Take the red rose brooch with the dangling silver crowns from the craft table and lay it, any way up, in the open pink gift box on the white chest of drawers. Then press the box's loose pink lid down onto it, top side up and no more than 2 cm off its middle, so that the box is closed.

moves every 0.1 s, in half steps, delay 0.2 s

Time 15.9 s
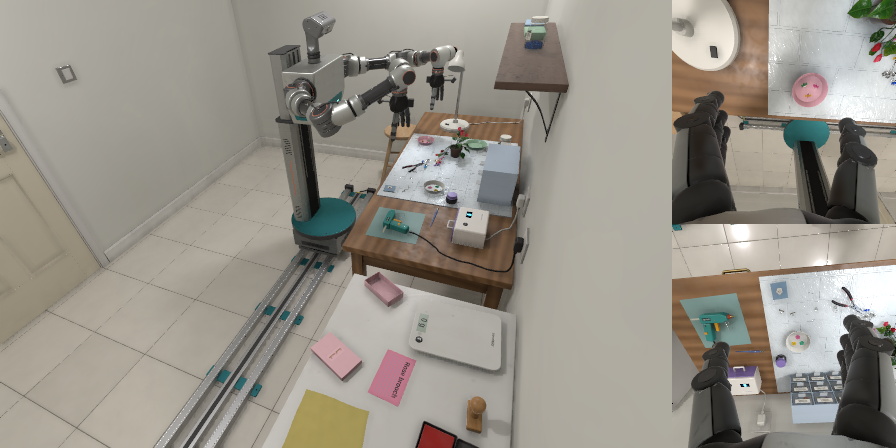C537 R555651602500600500540500592126t500425645i523574647m500574647r477574647e482627582 L623671732500600500460500408126t500576645i523426647m500426647r477426647e589633805

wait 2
B500497500
B500495500
B500493500
B500491500
B500491500
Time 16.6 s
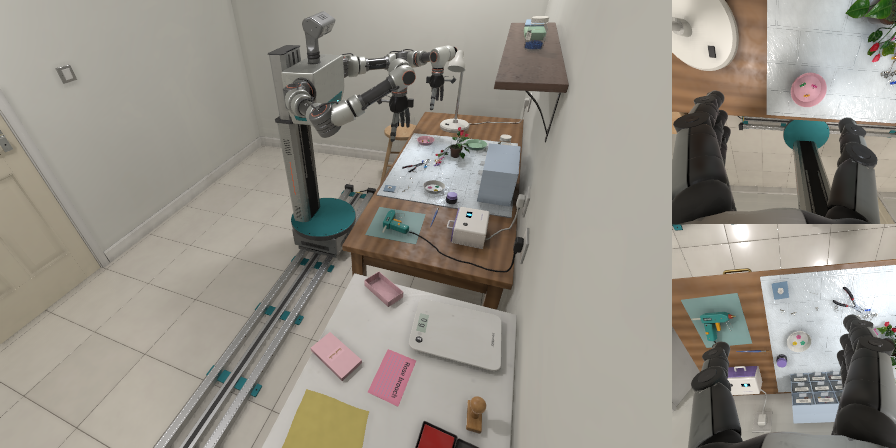C537 R554651601500600500540500592126t500425645i523574647m500574647r477574647e482627581 L622671731500600500460500408126t500576645i523426647m500426647r477426647e589633804

B500491500
B500492500
B500494500
B500497500
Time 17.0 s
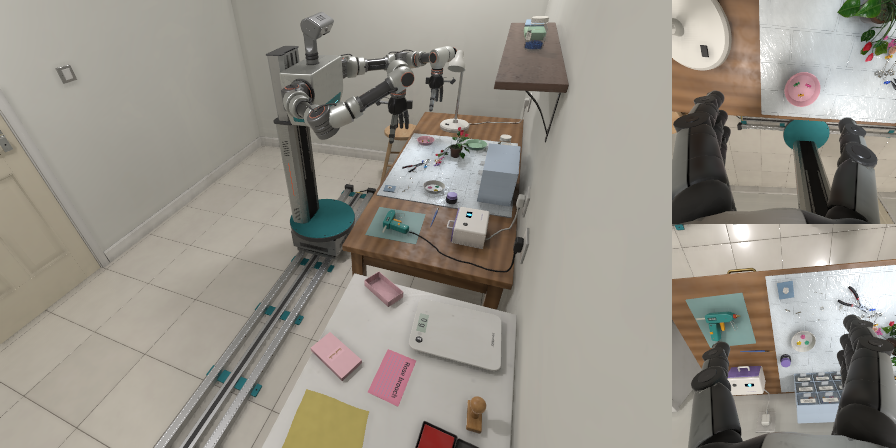C537 R553651597500600500540500592126t500425645i523574647m500574647r477574647e480627577 L621671727500600500460500408126t500576645i523426647m500426647r477426647e587633800

hold
B500500500
B500499500
hold
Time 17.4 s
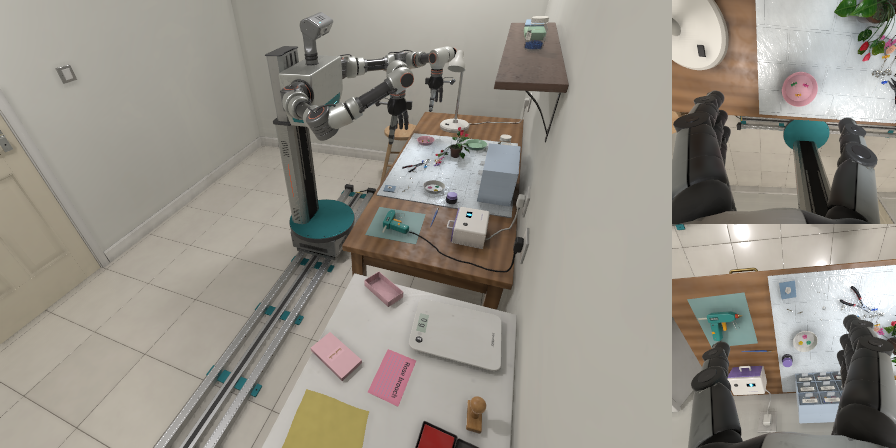C537 R552651596500600500540500592126t500425645i523574647m500574647r477574647e480627575 L620671725500600500460500408126t500576645i523426647m500426647r477426647e586633799

B500498500
B500497500
B500496500
B500496500
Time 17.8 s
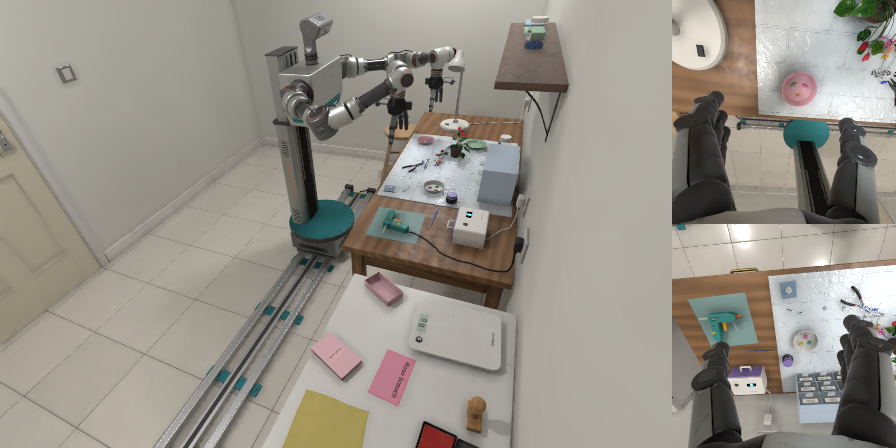C537 R552651596500600500540500592126t500425645i523574647m500574647r477574647e479627575 L620671725500600500460500408126t500576645i523426647m500426647r477426647e586633798

B500496500
B500496500
B500496500
B500496500
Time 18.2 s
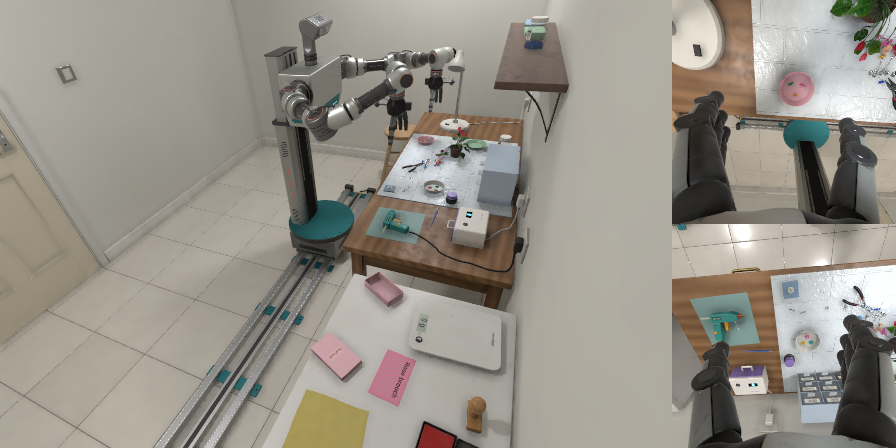C537 R551651594500600500540500592126t500425645i523574647m500574647r477574647e479627573 L619671723500600500460500408126t500576645i523426647m500426647r477426647e585633797

B500495500
B500495500
B500495500
B500495500
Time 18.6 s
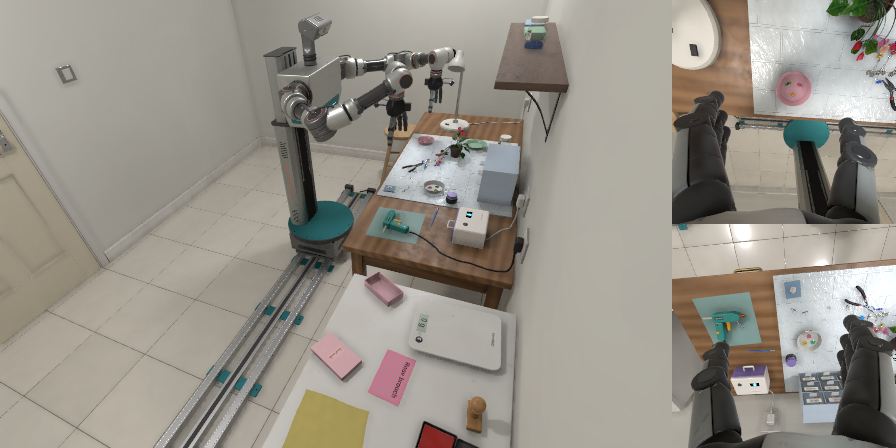C537 R551651592500600500540500592126t500425645i523574647m500574647r477574647e478627572 L618671721500600500460500408126t500576645i523426647m500426647r477426647e585633795

B500495500
B500495500
B500495500
B500495500
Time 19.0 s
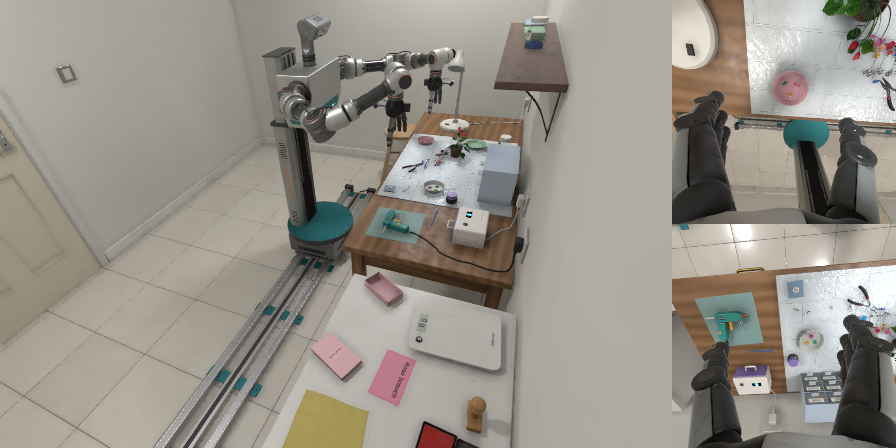C537 R550651590500600500540500592126t500425645i523574647m500574647r477574647e477627570 L617671720500600500460500408126t500576645i523426647m500426647r477426647e584633793

B500495500
B500496500
B500496500
B500497500
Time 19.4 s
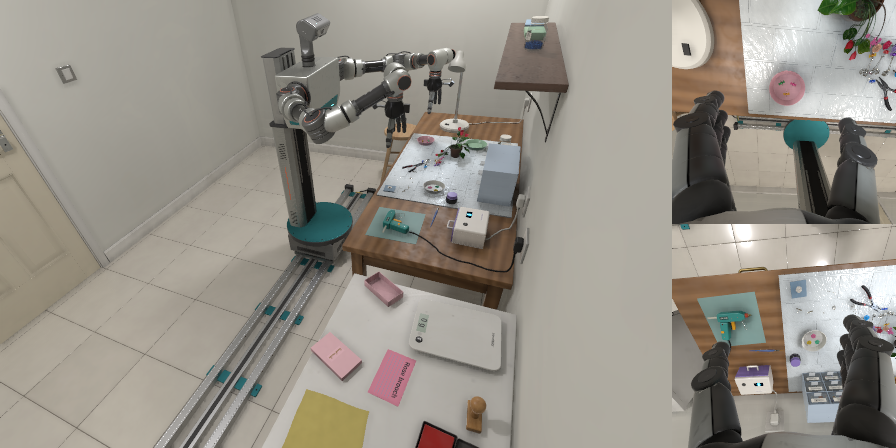C537 R549651588500600500540500592126t500425645i523574647m500574647r477574647e476627568 L616671718500600500460500408126t500576645i523426647m500426647r477426647e583633791

B500497500
hold
B500498500
hold
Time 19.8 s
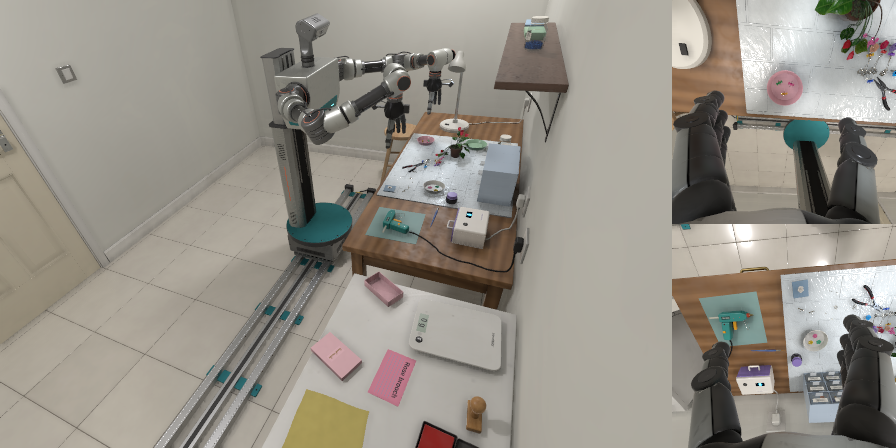C537 R548651587500600500540500592126t500425645i523574647m500574647r477574647e476627566 L616671716500600500460500408126t500576645i523426647m500426647r477426647e582633789

hold
hold
B500499498
B500499496
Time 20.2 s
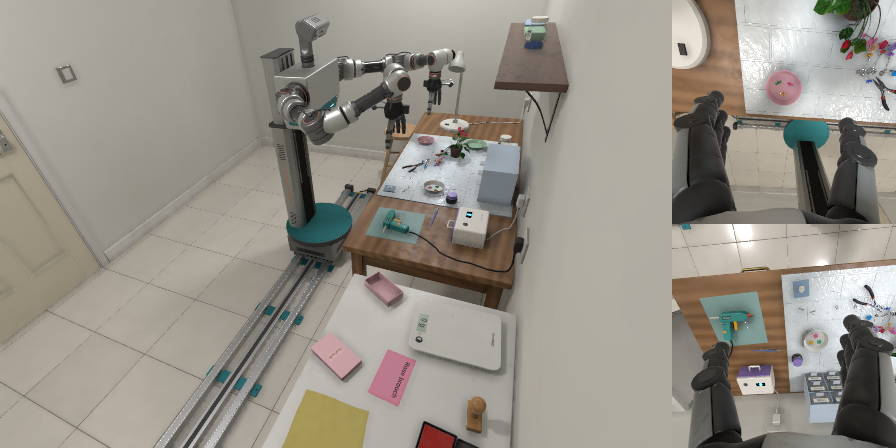C537 R548651586500600500540500592126t500425645i523574647m500574647r477574647e475627566 L616671716500600500460500408126t500576645i523426647m500426647r477426647e582633789

B500500494
B500500491
B500500489
B500500487
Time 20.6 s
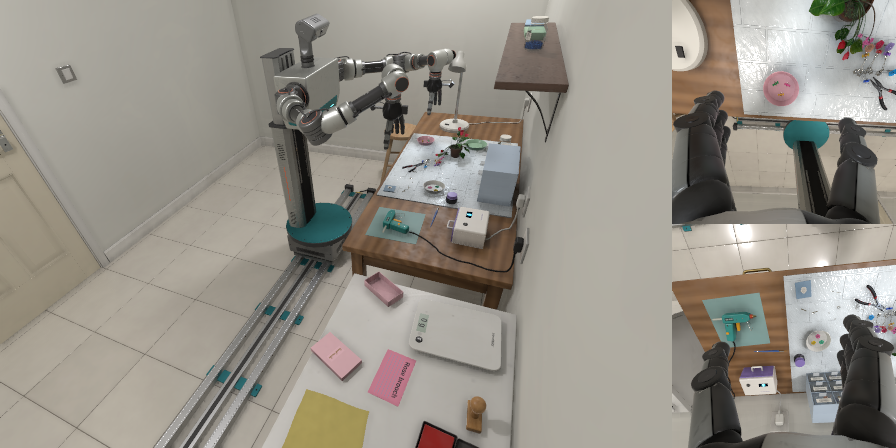C537 R546651585500600500541500591126t500425645i523574647m500574647r477574647e474627565 L616671714500600500459500409126t500576645i523426647m500426647r477426647e583633787

B500500486
B500500485
B500500484
B500500483
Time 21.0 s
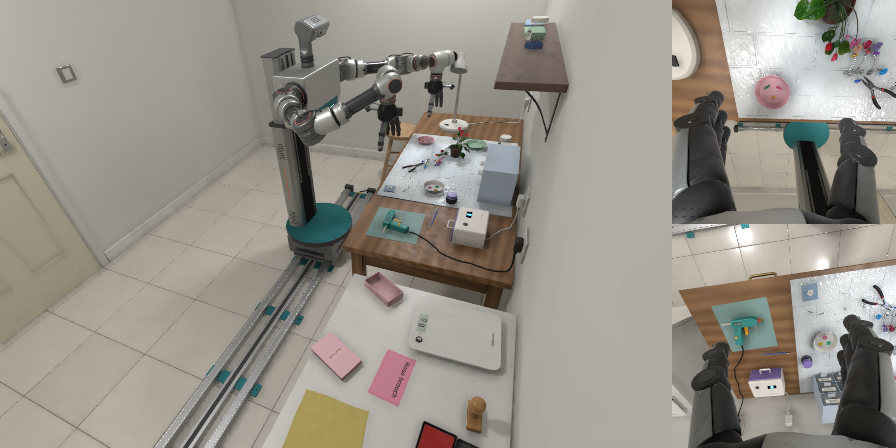C537 R540651581500600500545500589126t500425645i523574647m500574647r477574647e468627564 L615671706500600500455500411126t500576645i523426647m500426647r477426647e585633782

B500500484
B500500485
B500500486
B500500487
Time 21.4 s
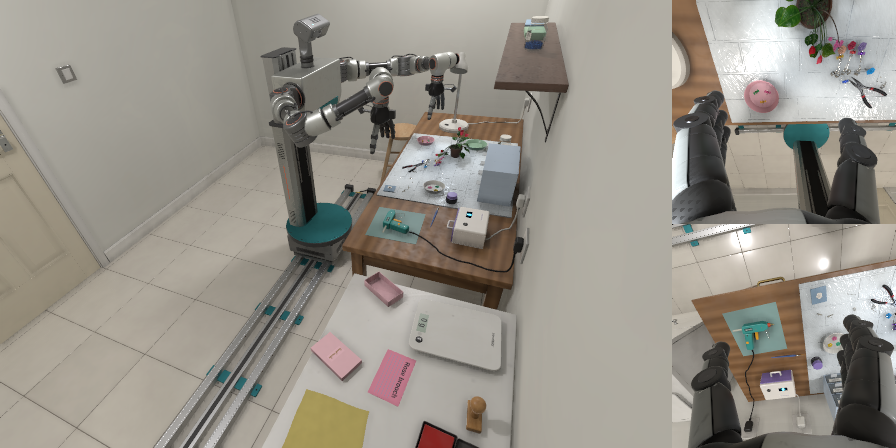C537 R534651577500600500549500587126t500425645i523574647m500574647r477574647e460627564 L615671699500600500451500413126t500576645i523426647m500426647r477426647e588633775

B500500489
B500500491
B500500494
B500500496
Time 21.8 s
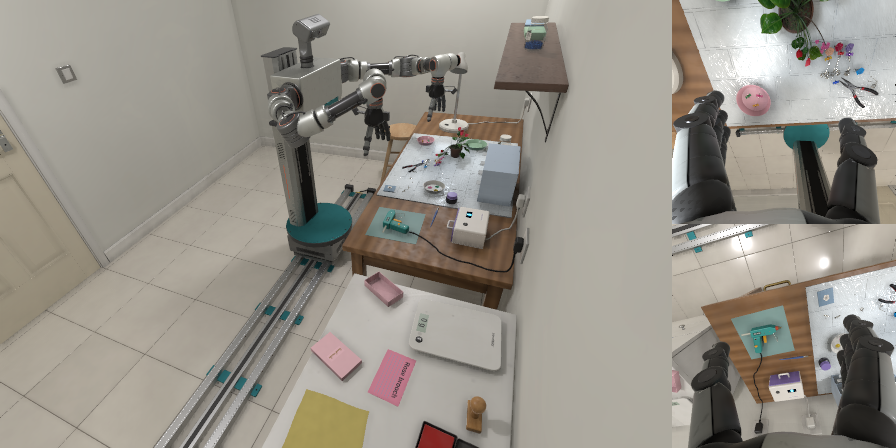C537 R528651573500600500552500585126t500425645i523574647m500574647r477574647e454627563 L614671692500600500447500415126t500576645i523426647m500426647r477426647e591633769

B500500497
B500500490
B500500476
B500500459
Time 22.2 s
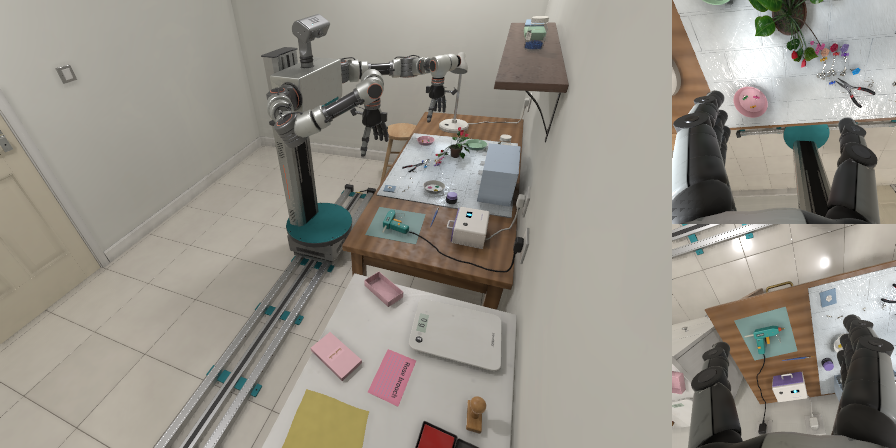C537 R526651572500600500554500584126t500425645i523574647m500574647r477574647e451627563 L613671689500600500446500416126t500576645i523426647m500426647r477426647e591633767

B500500446
B500500438
B500500434
B500500434
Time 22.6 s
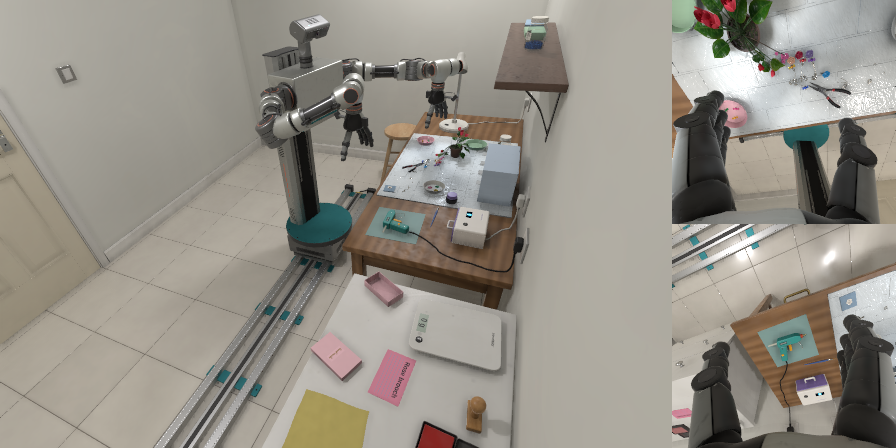C537 R505651563500600500565500576126t500425645i523574647m500574647r477574647e433627564 L608671667500600500435500424126t500576645i523426647m500426647r477426647e596633750

B500500439
B500500449
B500500461
B500500476
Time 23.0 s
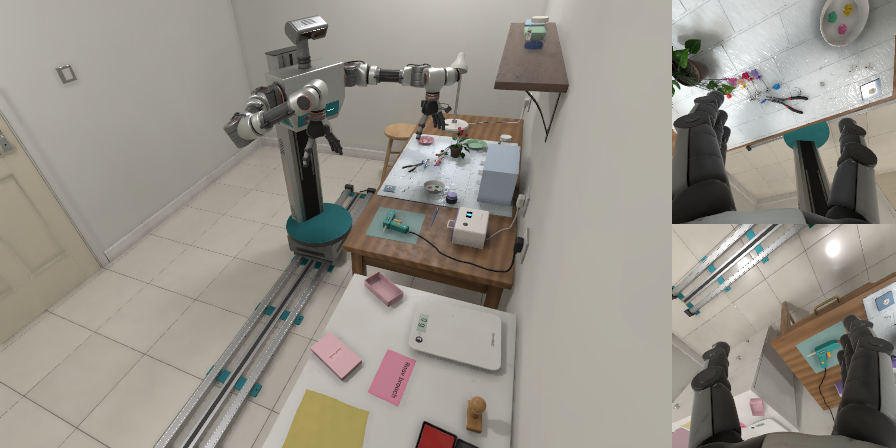C537 R474651554500600500578500562126t500425645i523574647m500574647r477574647e403627570 L594671637500600500421500438126t500576645i523426647m500426647r477426647e599633720

hold
hold
hold
hold
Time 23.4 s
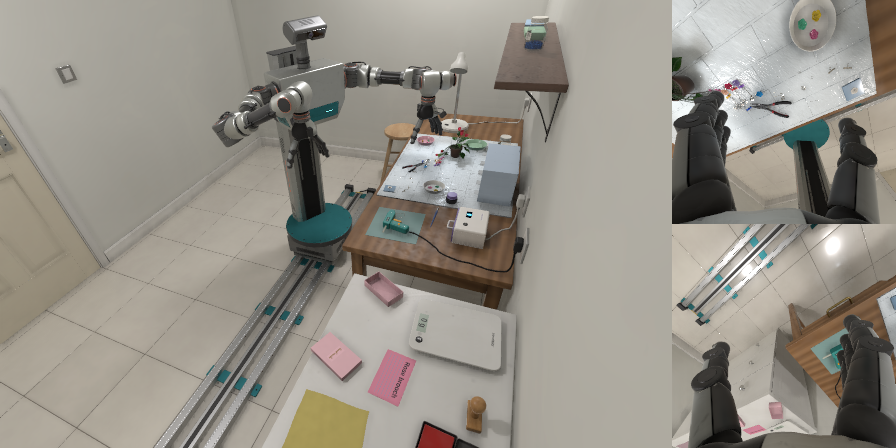C537 R464651553500600500582500557126t500425645i523574647m500574647r477574647e391627574 L589671628500600500418500443126t500576645i523426647m500426647r477426647e599633708

hold
hold
hold
hold
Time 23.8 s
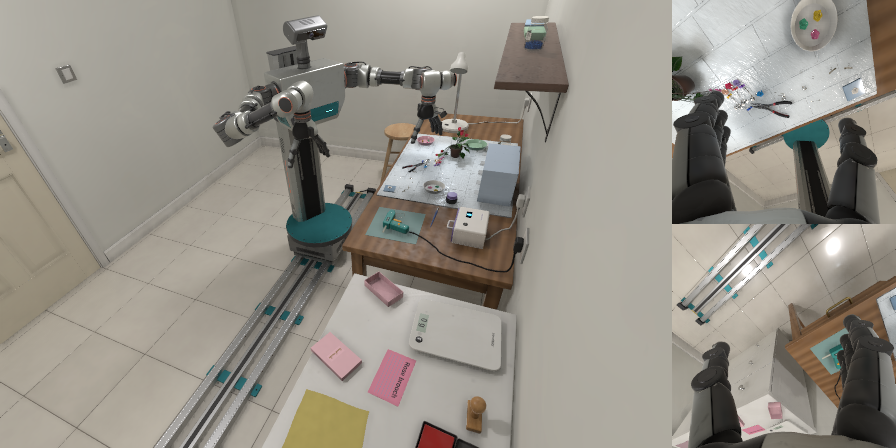C537 R464651553500600500582500557126t500425645i523574647m500574647r477574647e391627574 L590671628500600500418500443126t500576645i523426647m500426647r477426647e599633708

Li500499500r500499500
Li500494497r500494497
Li500484492r500484492
Li500480488r500480488
Li500482489r500482489
Li500487491r500487491
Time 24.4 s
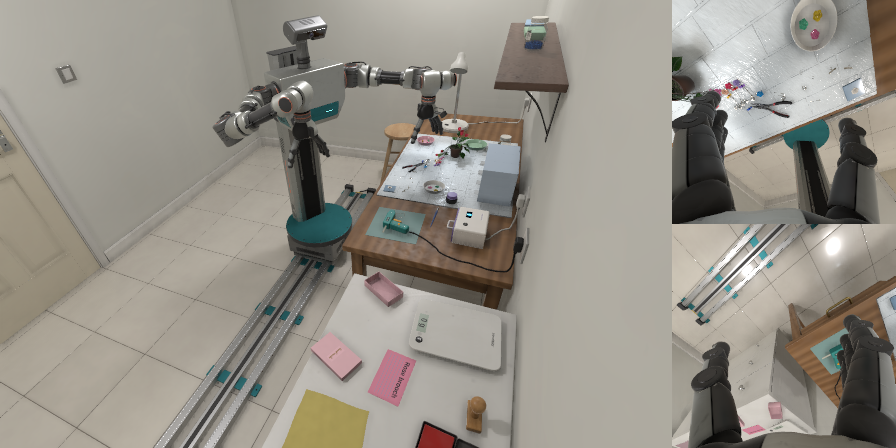C537 R464651553500600500582500557126t500425645i523574647m500574647r477574647e391627574 L590671628500600500418500443126t500576645i523420644m500426647r477420644e599633708

Li500492494r500492494
Li500494495r500494495
hold
L500500500500496500500t500496500i500498498m500504500r500498498
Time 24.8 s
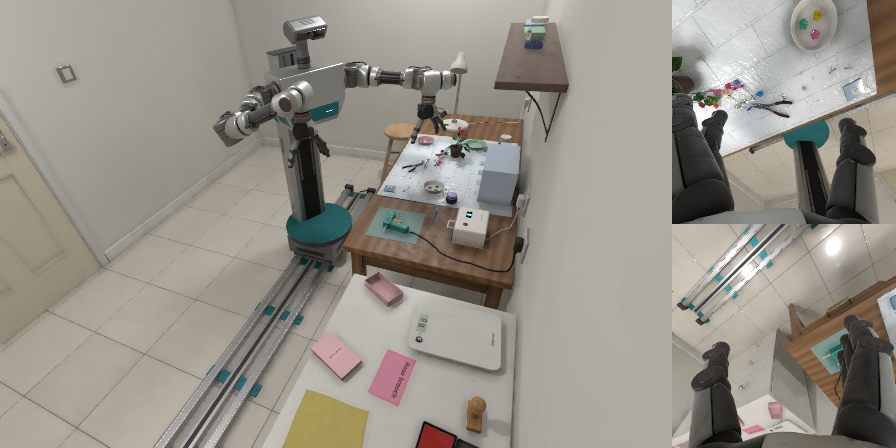C537 R464651553500600500582500557126t500425645i523574647m500574647r477574647e391627574 L590671628500600500418500443126t500576645i523402633m500426647r477402633e599633708

L499504504500484500500t500490500m500510500e503492508
L499508507500466500500t500488500m500512500e505486510
L498514511500442500500t500490500m500511500e505496513
L496520516500422500500t500492500m500511500
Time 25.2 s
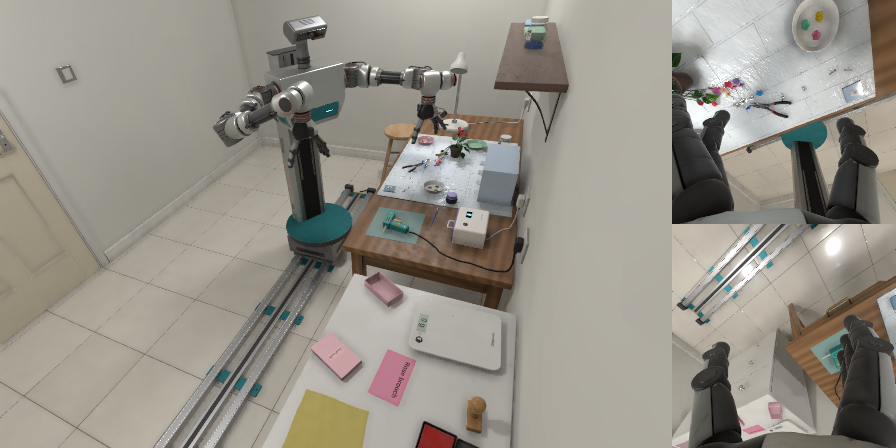C537 R464651553500600500582500557126t500425645i523574647m500574647r477574647e391627574 L589671629500600500421500438123t500572645i523398629m500431647r477398629e599632709

L496520519500412500500t500493500m500511500
L498522520500410500500t500494500m500511500
L496522519500410500500t500494499m500509500
L496522519501408501500t500493499m500504500
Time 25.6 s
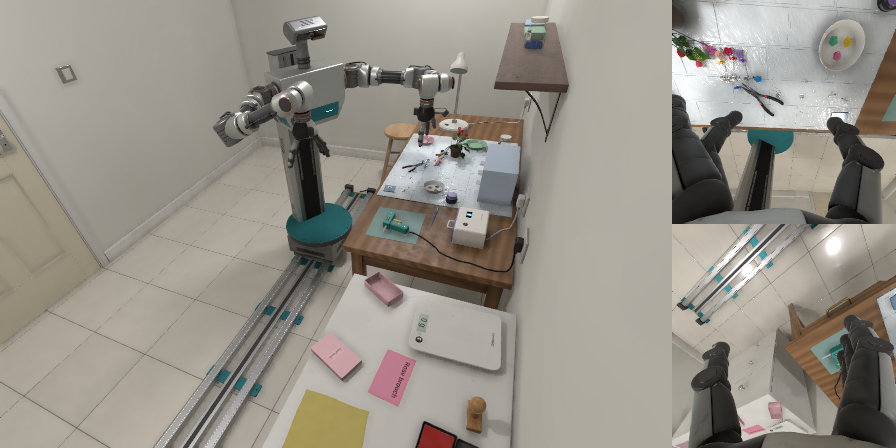C537 R464651553500600500582500557126t500425645i523574647m500574647r477574647e391627574 L589675632500600500466500406098t500560646i523398629m500445647r477398629e601633712

L496522519501408501500t500492499m500503500
L496522519500408500500t500494500m500501500
L496524519500408500500i500502502m500513499r500502502
L495526520500410500500t500501500i500499500m500501500r500499500
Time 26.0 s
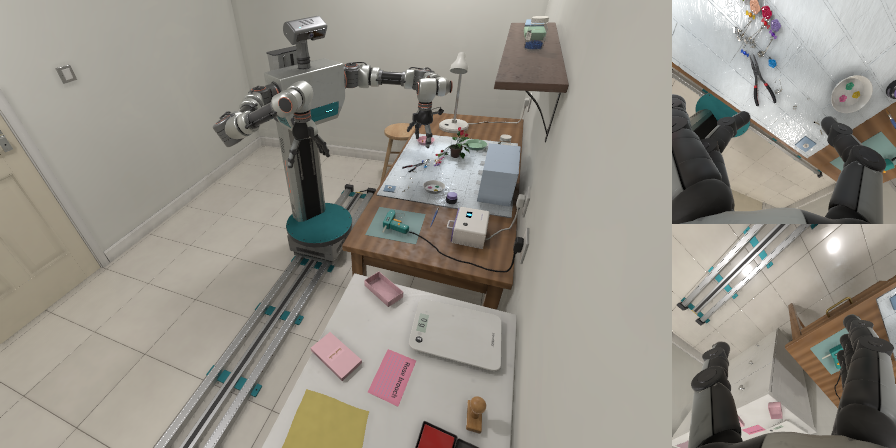C537 R464651553500600500582500557126t500425645i523574647m500574647r477574647e391627574 L588679636500600500527500404084t500554645i523398629m500452647r477398629e602637716

L495526520500410500500t500497500m500499500
L495526520500408500500t500494500i500501501m500506500r500501501
L495528520500408500500t500499500i500501501m500498500r500501501
L495528520501410501500t500498500i500499499r500499499
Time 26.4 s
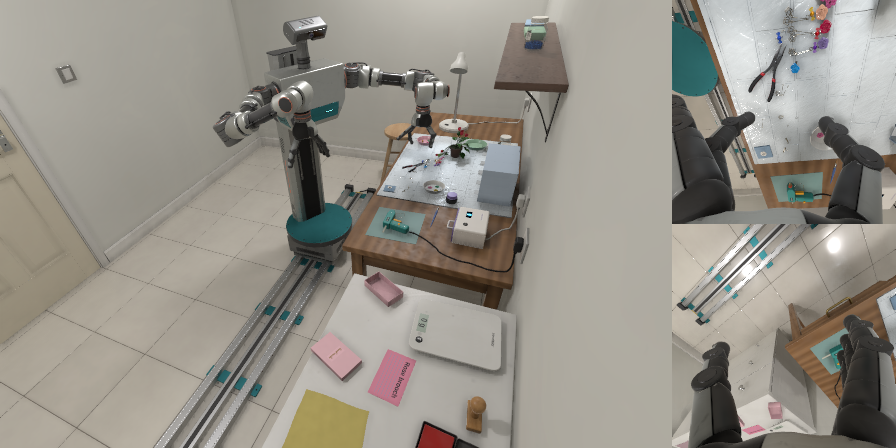C537 R464651553500600500582500557126t500425645i523574647m500574647r477574647e391627574 L587685640500600500588500452077t500551645i523397629m500457647r477397629e602640721

L495528520501410501500
L495528520500408500500
L495528520500408500500e502510524
L492530523500410500500
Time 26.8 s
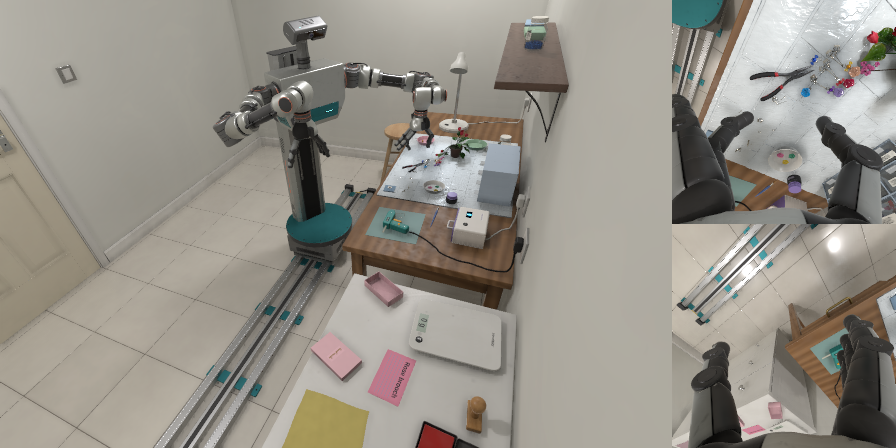C537 R464651553500600500582500557126t500425645i523574647m500574647r477574647e391627574 L586692645500600501598500520074t500548645i523399630m500456647r477399630e603644725

L487538529500412500500
L487540532500422500500
L490530526499444501500
L493518516499466501500
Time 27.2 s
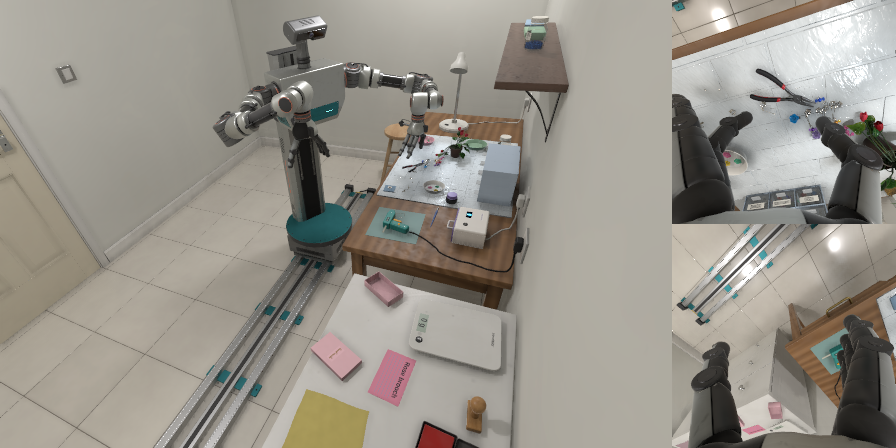C537 R464651553500600500582500557126t500425645i523574647m500574647r477574647e391627574 L584699650500600500562499579075t500547645i523399630m500455647r477399630e603648730

L497508506500484500500
hold
L500502500
hold
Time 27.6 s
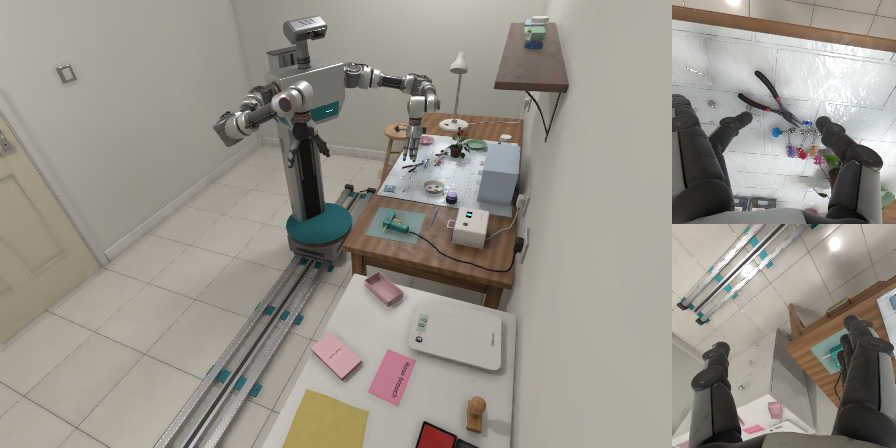C537 R464651553500600500582500557126t500425645i523574647m500574647r477574647e391627574 L582703654500600500535500594075t500547645i523399630m500455647r477399630e603650734

hold
L510500495500498500500
L524502492500496500500
L545504484500494500500
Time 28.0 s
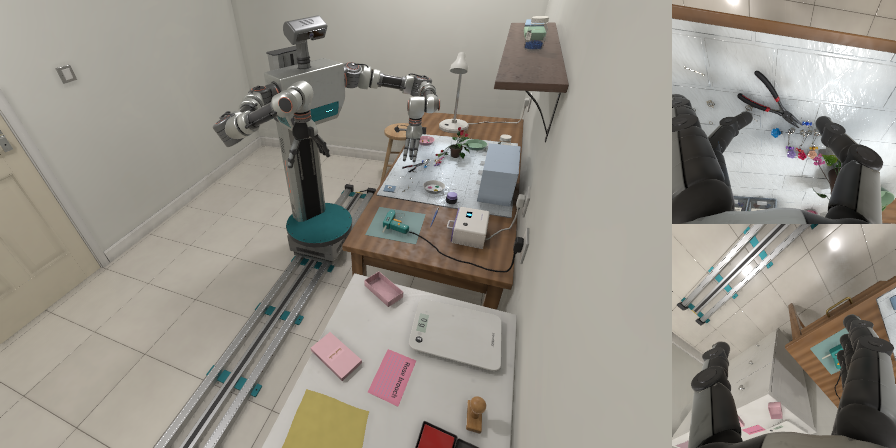C537 R464651553500600500582500557126t500425645i523574647m500574647r477574647e391627574 L582704654500600500535500594075t500547645i523399630m500455647r477399630e603650734

L566506477500492500500
L577508473500492500500
L578508475500492500500
L571510476499494499500
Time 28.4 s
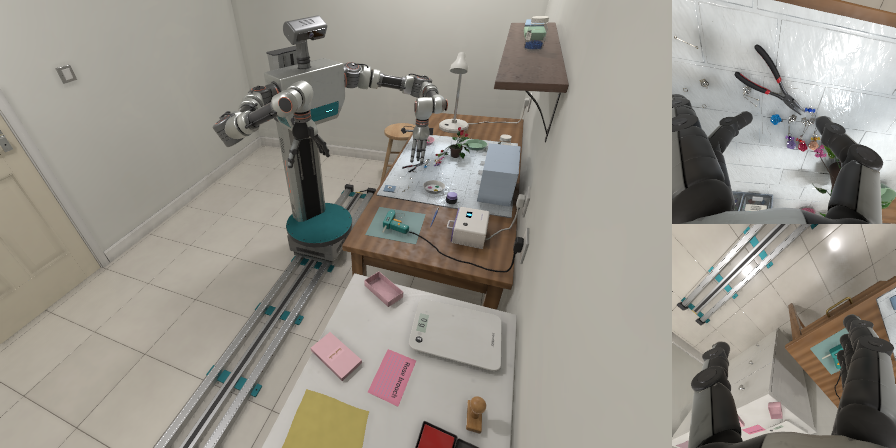C537 R464651553500600500582500557126t500425645i523574647m500574647r477574647e391627574 L592705651500600500531500595075t500547645i523399630m500455647r477399630e603650733

L562512478
L545510484
L528506491
L514504497
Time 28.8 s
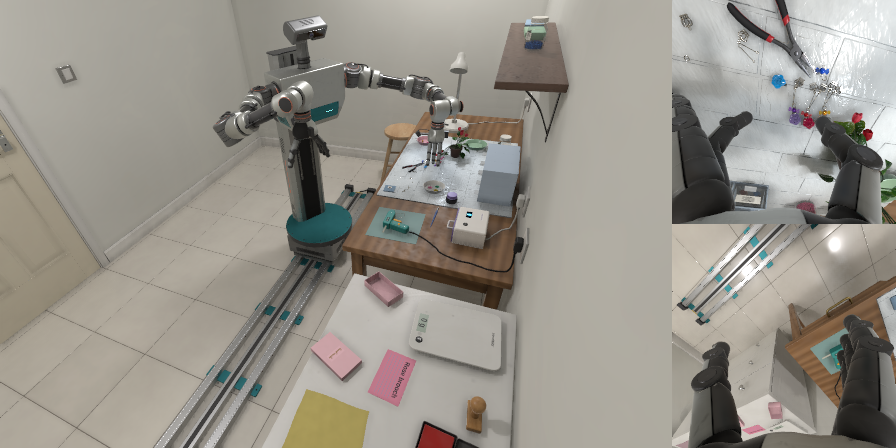C537 R464651553500600500582500557126t500425645i523574647m500574647r477574647e391627574 L606707646499600500527500596075t500547645i523399630m500455647r477399630e602650728

hold
L500500500
hold
hold
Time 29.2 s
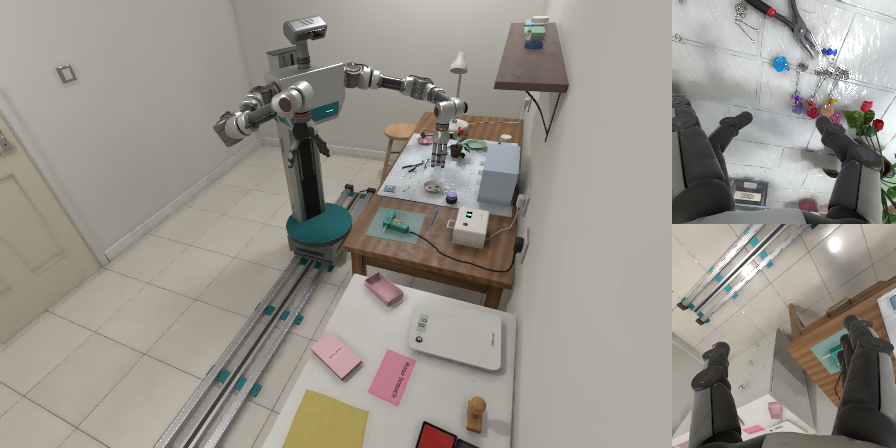C537 R464651553500600500582500557126t500425645i523574647m500574647r477574647e391627574 L612708644500600500527500596075t500547645i523399630m500455647r477399630e602650727

L501512499
L501526499
L501534499
L501534499
L503530497
